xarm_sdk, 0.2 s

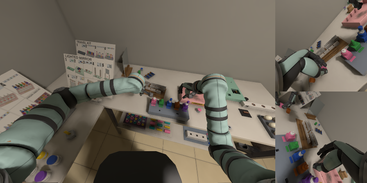R 460 -270 182, 0 -1 -100, 99 17 0, 25, tips 12 20 105, 20 58 106, 6 58 106. L 483 -24 165, -1 0 -100, -97 26 1, 5, tips 12 -30 105, 20 -46 105, 5 -51 105. Base. Head 0 45. Camera 114 -1 616, 65 0 -76, 0 -100 0
right.set_servo_cartesian([460.5, -269.9, 181.6, -179.9, 0.4, 99.8])
right.set_gripper_position(266)
right.move_thumb(12.3, 20.4, 104.8)
right.move_index(20.3, 58.3, 105.7)
right.move_middle(5.7, 58.1, 105.9)
left.set_servo_cartesian([483.1, -24.1, 165.1, 179.6, 0.2, -105.2])
left.set_gripper_position(58)
left.move_thumb(12.4, -30.3, 104.6)
left.move_index(20.4, -45.5, 105.3)
left.move_middle(4.8, -51.2, 105.0)
base.move(0.0, 0.0, 0.0)
head.move(0.1, 45.0)

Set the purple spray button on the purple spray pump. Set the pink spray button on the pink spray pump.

right.set_servo_cartesian([460.6, -269.7, 181.7, -179.9, 0.3, 99.8])
right.set_gripper_position(273)
right.move_thumb(12.4, 20.2, 104.8)
right.move_index(20.2, 58.4, 105.7)
right.move_middle(5.7, 58.0, 105.9)
left.set_servo_cartesian([487.5, -73.1, 162.5, 180.2, -0.2, -106.2])
left.set_gripper_position(0)
left.move_thumb(12.1, -36.5, 103.0)
left.move_index(20.0, -43.5, 104.6)
left.move_middle(4.8, -46.3, 103.0)
